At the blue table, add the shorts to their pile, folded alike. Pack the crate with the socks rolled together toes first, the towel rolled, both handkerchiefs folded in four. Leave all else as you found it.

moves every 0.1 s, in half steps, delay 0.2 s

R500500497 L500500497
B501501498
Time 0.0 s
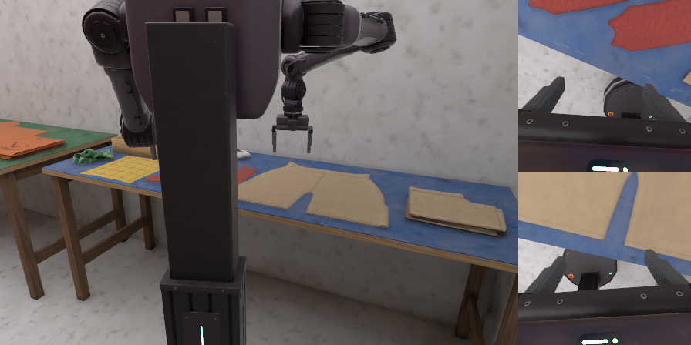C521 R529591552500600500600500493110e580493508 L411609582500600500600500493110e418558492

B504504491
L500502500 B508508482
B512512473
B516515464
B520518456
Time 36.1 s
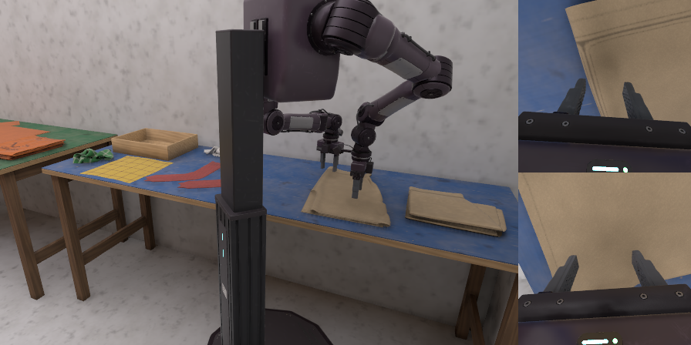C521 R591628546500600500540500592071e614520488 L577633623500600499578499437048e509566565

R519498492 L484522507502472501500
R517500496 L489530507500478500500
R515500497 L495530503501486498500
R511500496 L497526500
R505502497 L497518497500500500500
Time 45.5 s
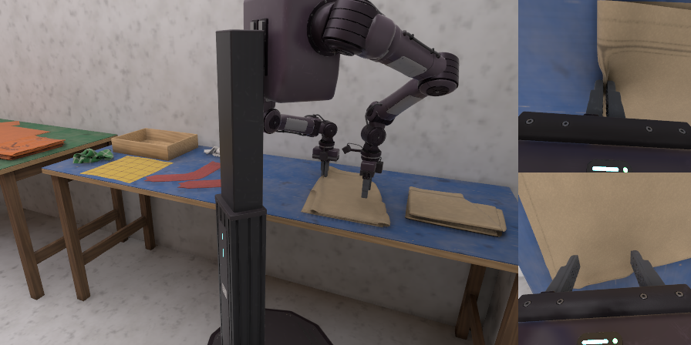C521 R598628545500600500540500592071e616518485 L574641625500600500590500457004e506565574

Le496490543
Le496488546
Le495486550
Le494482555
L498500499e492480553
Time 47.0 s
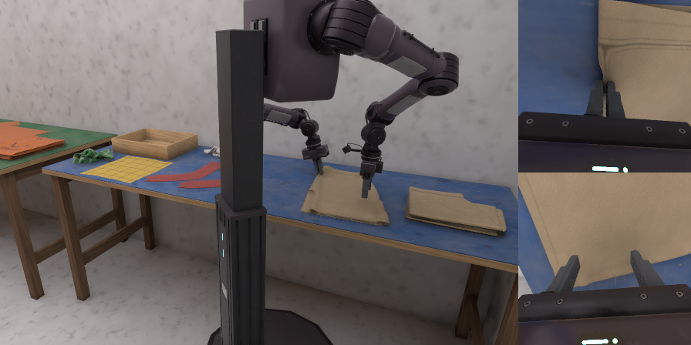C521 R598628545500600500540500592071e616518485 L569640627531594486585466459004e489558593

L486498507489500475500
L488498505491500477500
L489498504492500481500
L492498504496500486500
L494500501498500493500
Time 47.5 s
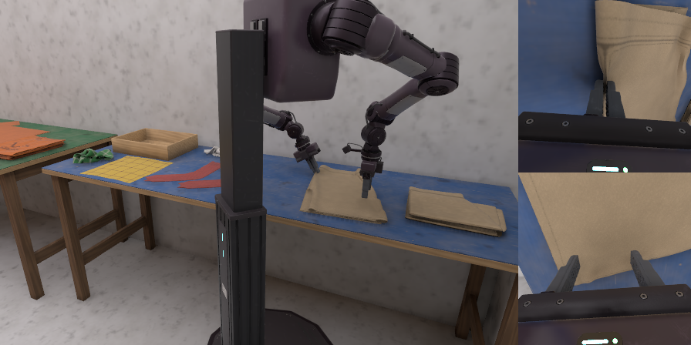C521 R598628545500600500540500592071e616518485 L566639629550584478575445464004e485557592

L498500499
hold
hold
R473502504502498501500
R444502511
R416504517502496504500
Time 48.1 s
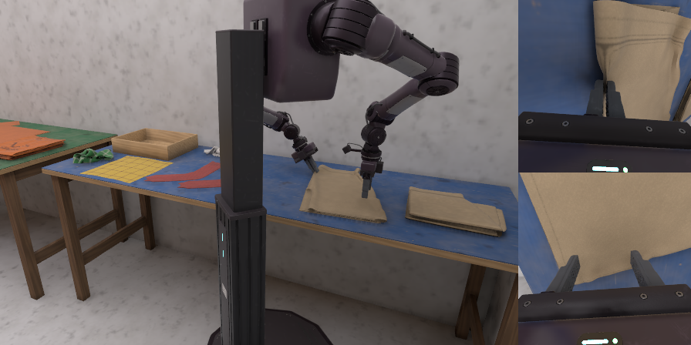C521 R598628545500600500540500592071e615519486 L566639629553582477574443464004e485557592

R400504521504494508504
R395506520502492510500
R402508518504494508506e472520534
R409510516504494508500
R418512515504494508500
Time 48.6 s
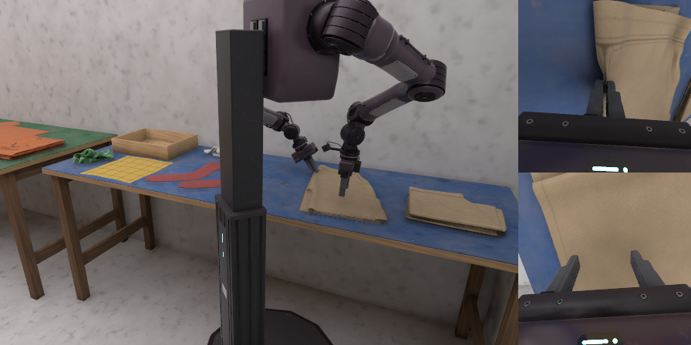C521 R573629551493600502535500594076e609524493 L566639630553582477574443464004e485557592

R423512514504494508500
R430512512504494508503
R438514509502494507500
R445520507502496504500
R448526506
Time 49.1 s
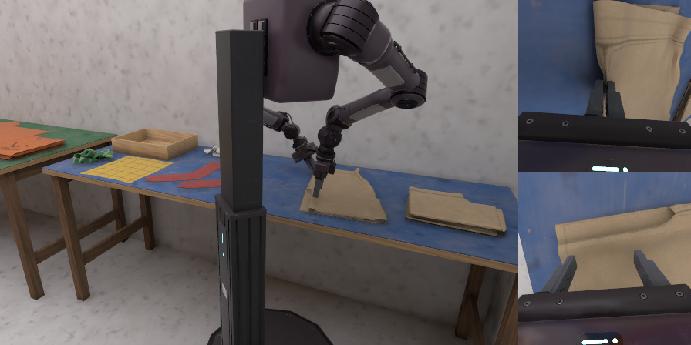C521 R552631555486599504529500596080e601530499 L566639630553582477574443464004e485557592

R455530504502500501500
R470528501e474526500
R487526500e481526492
R497524497e485522490
R498522499e488518493
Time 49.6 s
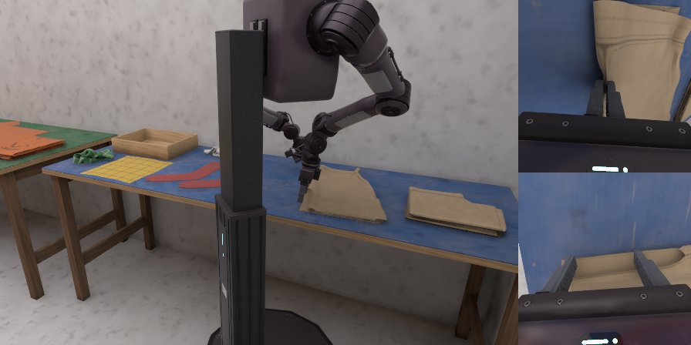C521 R541638557484599505528500596080e593537501 L566639630553582477574443464004e485557592

R498516499e491514492
R498510499e494512492
R500506497
hold
hold
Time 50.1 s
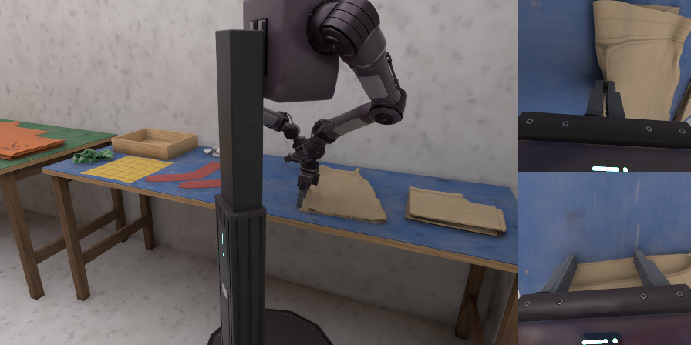C521 R540642557484599505528500596080e591541499 L566639629553582477574443464004e485557592

L490502502
L485502506
L481502508
L481502508
L482502509
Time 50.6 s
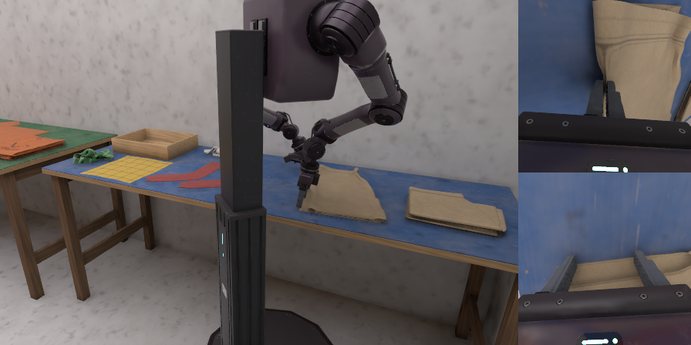C521 R540642557484599505528500596080e591541499 L564639630553582477574443464004e484556593

L484502510
L489500507
hold
hold
hold
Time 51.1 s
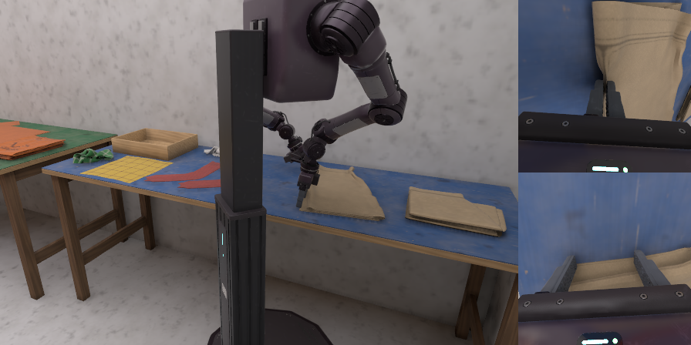C521 R540642557484599505528500596080e591541499 L560640632553582477574443464004e483556593

L500500500500500500510
L499500502500500500503
R498502496 L499498502501500498509
R498500496
R500496497 L500496497500500500508
R500490497 L498494496
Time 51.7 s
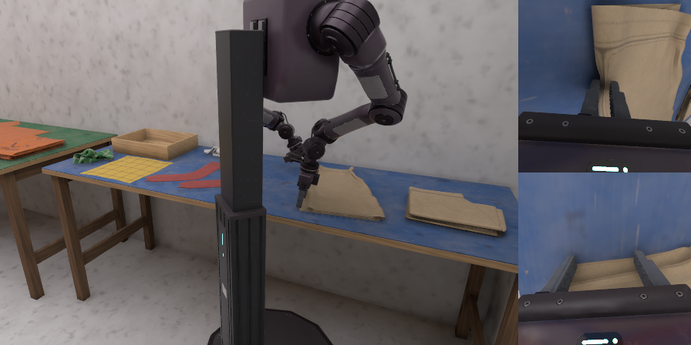C521 R540642557484599505528500596080e591541499 L560639633553582477573442464005e483556594

R503482497500500500497 L493486499500500500522
R504470495 L485476503
R508464494 L482470506503502500527
R515464491 L483470504504506501500
R519470490500500497500 L488472498506514502512
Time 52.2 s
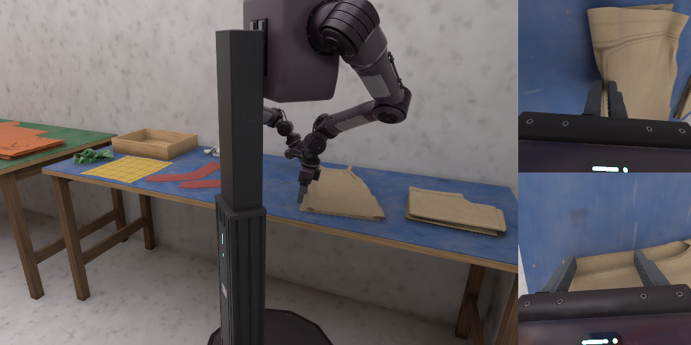C521 R542635556484599505528500596080e594539498 L557634634553582477573443464023e480554594

R525478489498500493500 L492478494509524505500e484478529
R529484487498498493497 L495482488512528507503e481468539
R533486488498500493500 L493482484512530507500e478466536
R536486485497500495500 L491484477513530506504e483472527
R540486483497500495500 L490484474513530506500e484474523
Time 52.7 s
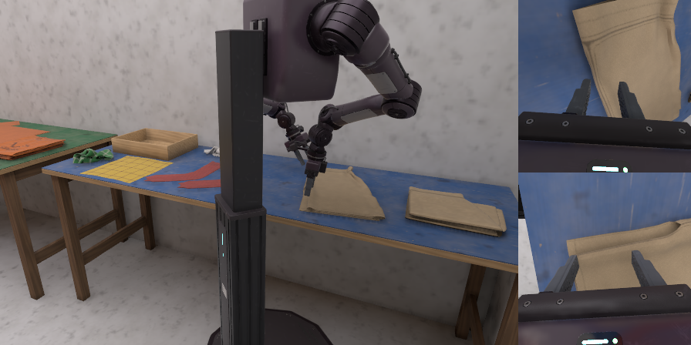C521 R549629554489599504528500596074e600535496 L555628632543587475566450444038e475548601

R544488484499500494496 L490486471513530506503e485474521
R545490483499500494500 L490486471513530506500e485474521
R545492483498500493500 L487488469512530507504e489476520
R547492484498500493500 L487490469512530507500e492480516
R546492486498500493497 L490492468513530506504
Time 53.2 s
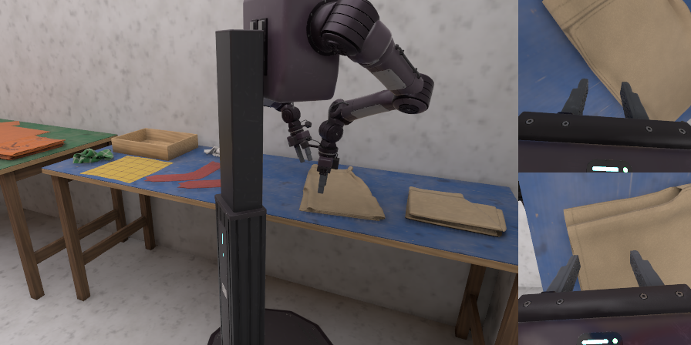C521 R561625550494600502528500596070e605531492 L553624625530592475549463421049e470541606

R544494484498500493500 L490494468513530506500
R541496487499500494500 L490496471513530506500
R539498488499500494500 L492498472513530506500e501474527
R536496488 L493500474512530507504e507472532
R536498488 L495500475512530507500e511484522
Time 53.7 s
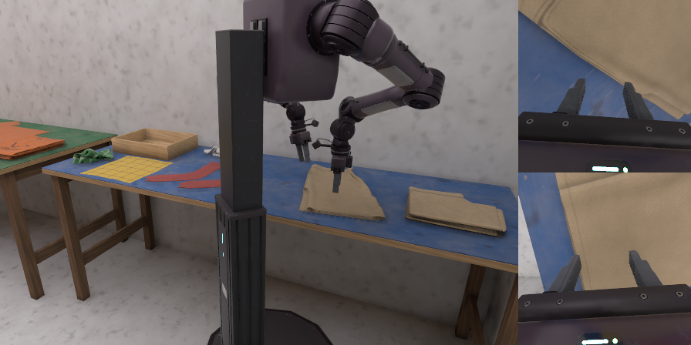C521 R573623547500600500528500596067e610527488 L550622617518596480526476406053e469536610

R535498490500500500497 L499500476513530506500
R535498490 L502500473513530506500
R533498491500500500496 L503500471513530506503
R532498493 L504500473513530506500
R530500491 L507500472513528506500e527504514
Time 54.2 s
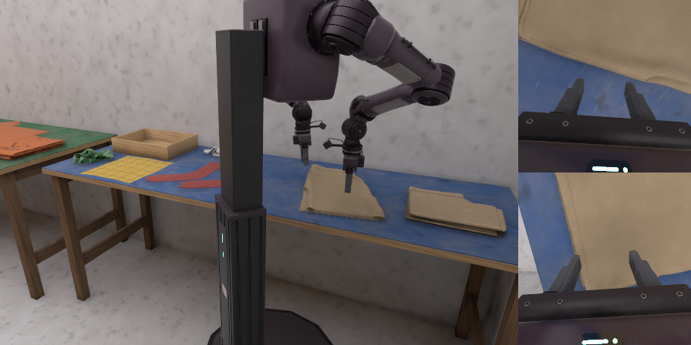C521 R583622544500600500528500596067e613524484 L550622610508599489498489401060e473535614

R530500491 L509500471512528507500e533504517
R529500493 L508502475511526506500e531504513
R522500495 L507502479507522504500e525502510
R511502496 L501500486506512502503e516500508
L499500494
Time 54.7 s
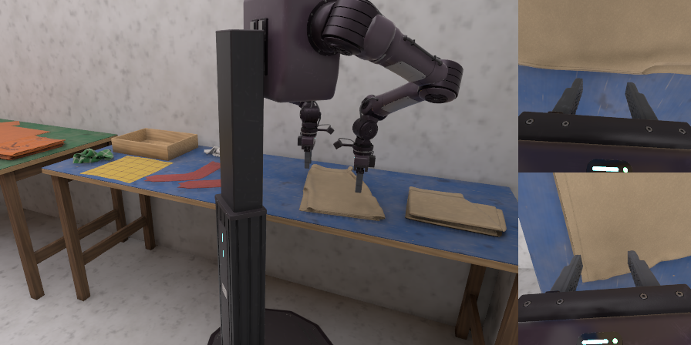C521 R591622543500600500528500596063e616522481 L552622604501600498474499404060e481536618

L497502497500502500500
L498502499
hold
hold
hold
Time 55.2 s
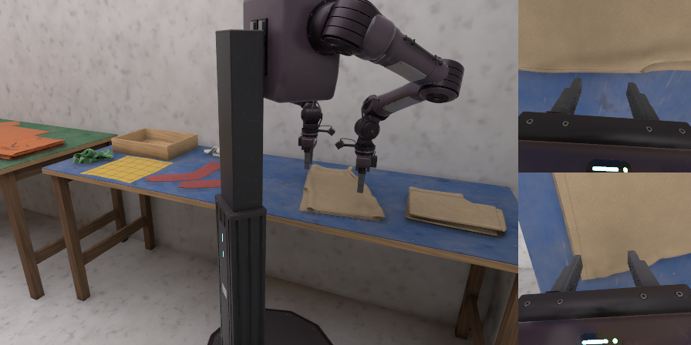C521 R592622543500600500528500596063e616522480 L552622603500600500471500404063e482535618

B500499502
B500496509
B500491520
B501487531
B501483540
B501480548
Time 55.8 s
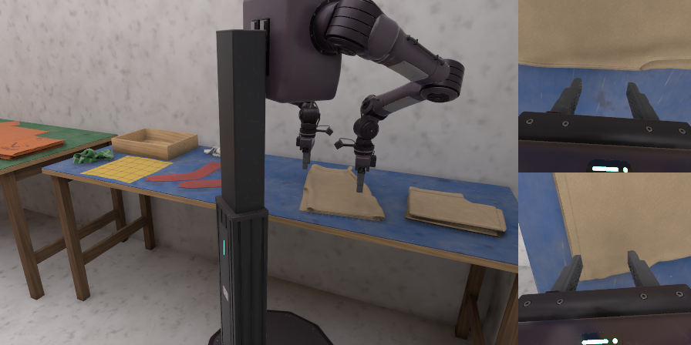C521 R591622544500600500522500597063e618522483 L548622603500600499477500403063e477535613

B501476556
B501473564
B502471569
B502470573
B502468576
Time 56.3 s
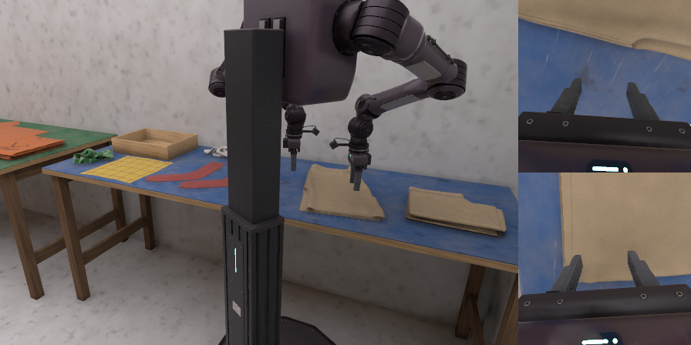C521 R586622549500600500500500600063e627522495 L532622596500600500499500400063e460535591

B502467578
B503467578
B503468578
B502469575
B502470571
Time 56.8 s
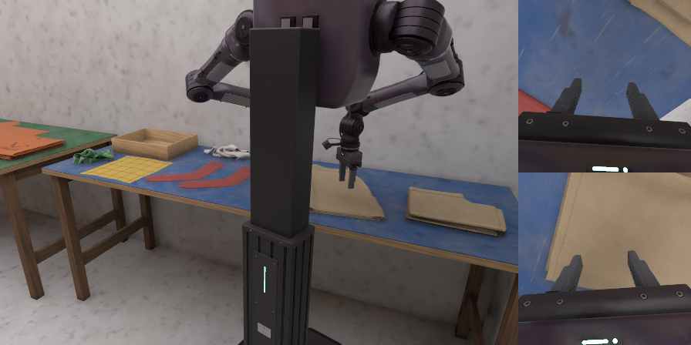C521 R580622553500600500471500596063e634522514 L514622582500600500529500404063e446535556

B502472566
B501475560
B501478552
B501482544
B500486535
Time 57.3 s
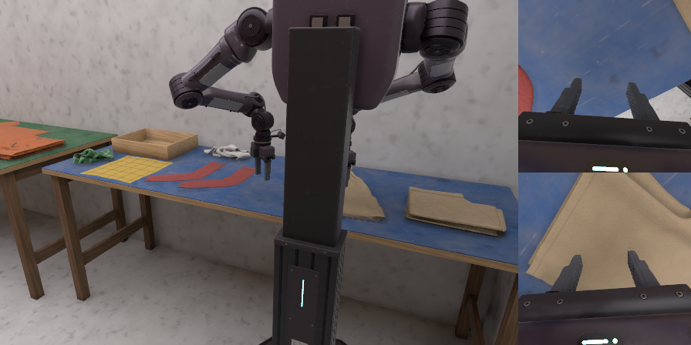C521 R573622555500600500448500586063e635522531 L502622568501600500551500414063e443535526

B500490525
B500494514
hold
hold
R510502503500506500500 L521502507500506500500e510508519 B500500500
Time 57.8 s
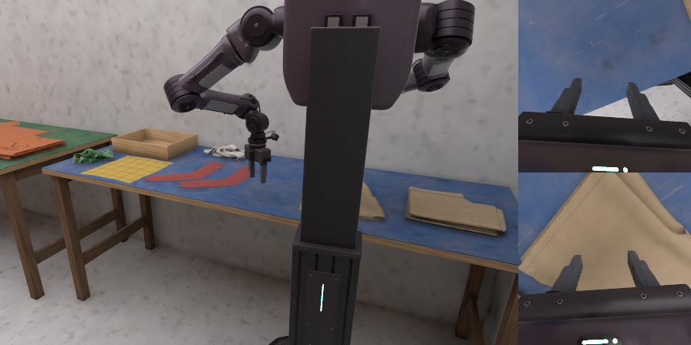C521 R571622556500600500442500581063e635522536 L499622562500600500558500418063e443535515

R522502508500514500500 L545502514500514500500e524516540
R537502515500522500500 L569500523500522500500e538522560
R544502518500528500500 L587502530500528500500e551522576
R546504520500530500500 L588504531502530501500e558514581
R544506518500530500500 L582504529502530501500e559504577
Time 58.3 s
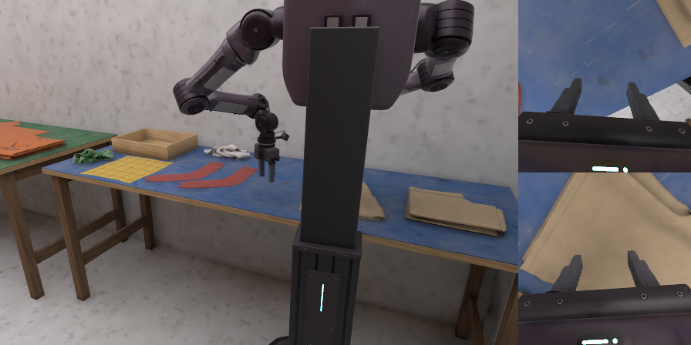C521 R578622559500600500455500589063e640522534 L513622567501600500544499410063e451540528

R543506517500530500500 L576504527500530500500e558500571
R540506517502530501500 L575506525500530500500e559498567
R540508517502530501500 L571508524500530500500e558492561
R540508517500530500500 L566506523500530500500e556488554
R537510515500530500500 L561508524500530500500e557494541
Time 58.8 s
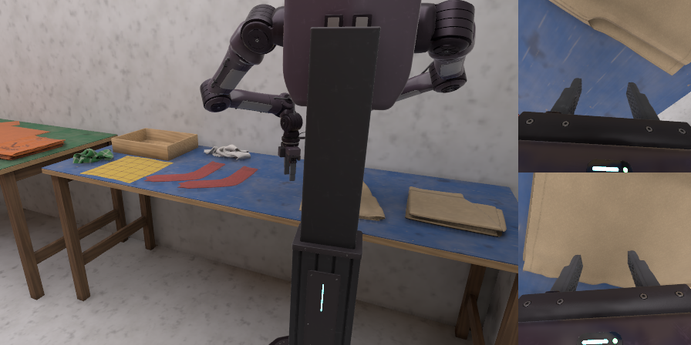C521 R589624564500600500482500598063e647522530 L534624575500600500517500401063e468540547

R535510514500532500500 L557510521501530498500
R533512514500530500500 L553510520501530498500
R533512514501528498500 L549512519500528500500
R531516515501524498500 L544516518500524500500
R530520514500520500500 L540520515500520500500
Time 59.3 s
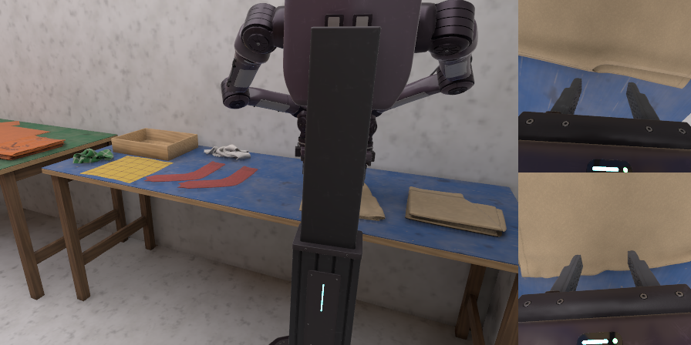C521 R599626569500600500511500599063e650523527 L549626582500600500488500401063e483539555

R527530512500516500500 L535528514500514500500
R525536510500512500500 L531536513503510500500
R519534508500508500500 L521534509503508500500
R513524506500504500500 L512524505500506500500
R506514502 L506512502
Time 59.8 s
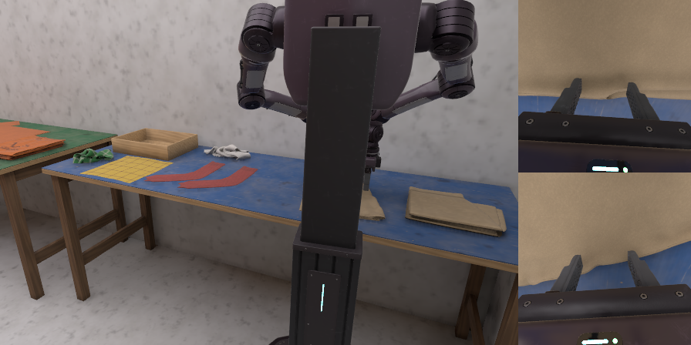C521 R606634573500600500525500597063e649526526 L559634586500600500475500403063e494541557

hold
hold
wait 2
L500502497
R497500497 L498502496
hold
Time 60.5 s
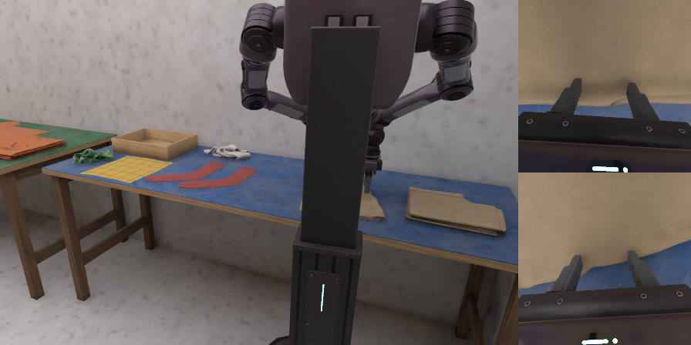C521 R607636573500600500526500597063e649527526 L559636587500600500474500404063e496541557

hold
hold
R497506500 L500506500
R497510500 L500512500
R494516501 L500516497
R493520499 L500520497
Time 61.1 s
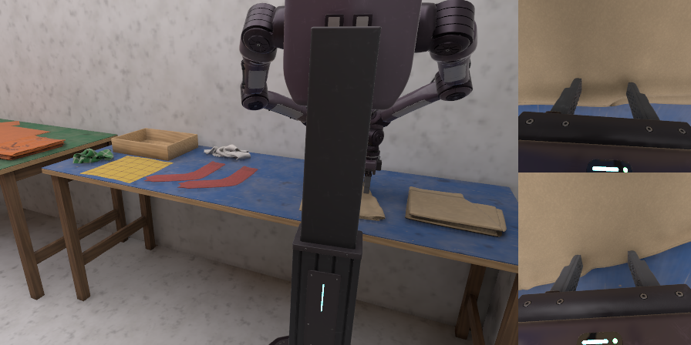C521 R607636573500600500526500597063e648528526 L559637587500600500474500404063e496541557

R491522498 L498522499
R494522501 L497520500
R494516501 L500516500
R494512501502502501497 L501512498501500498497
hold
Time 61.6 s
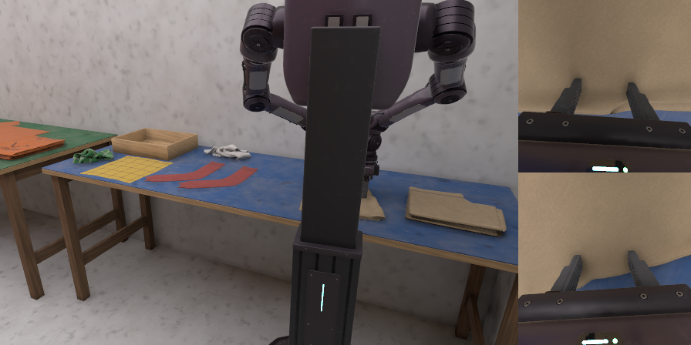C521 R605641574500600499526501597063e644530527 L559642587500600500474499404063e498542556

R498504499500500500500
L500506500500500500496
hold
L498506499500500500503
hold
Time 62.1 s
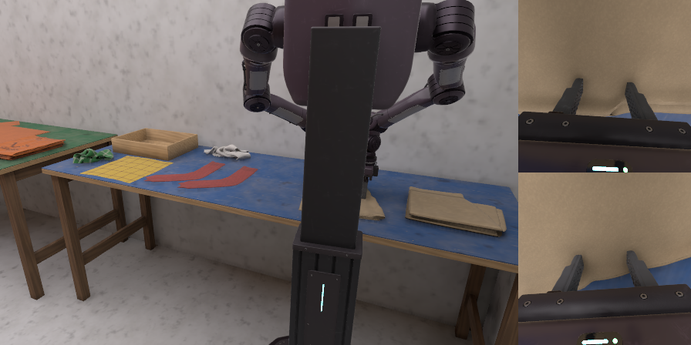C521 R605642574500600500526500596060e643531527 L559642587500600500474500404059e498542556

R498504499500500500503
hold
hold
R500504497500500500493 L498506499500500500490
hold
hold
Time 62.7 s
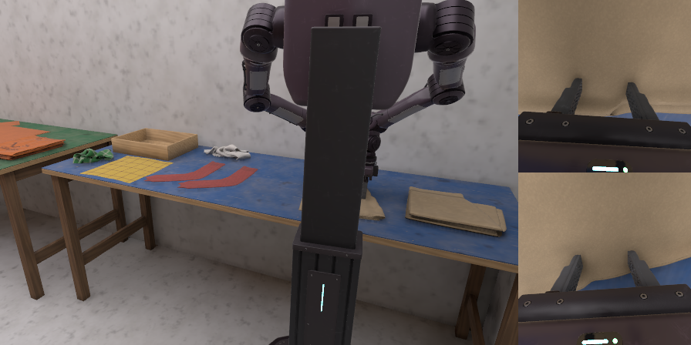C521 R604642574500600500527500596063e643531527 L559642587500600500474500404062e498542556

hold
R500504497500500500497
hold
R501504498500500500493 L498506496500500500492
hold
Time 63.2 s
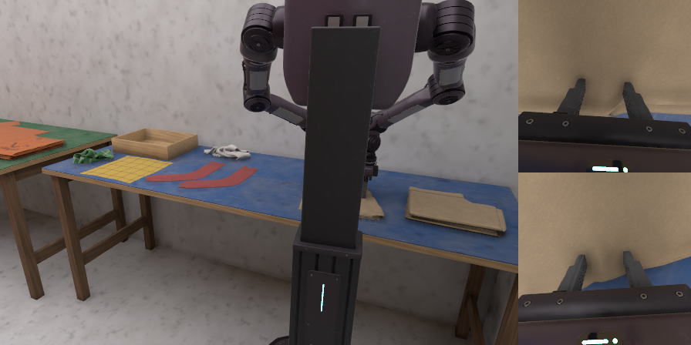C521 R604642574500600500527500596051e644531527 L559642587500600500473500404052e498542556

hold
hold
R500504497500500500490 L498506499500500500490
hold
hold
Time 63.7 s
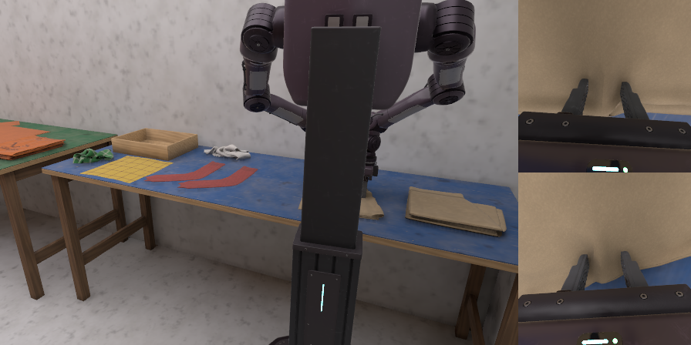C521 R604642574500600500527500596035e644531527 L559642587500600500473500404035e498542556

hold
R501504498500500500492 L497506497500500500490
hold
hold
hold
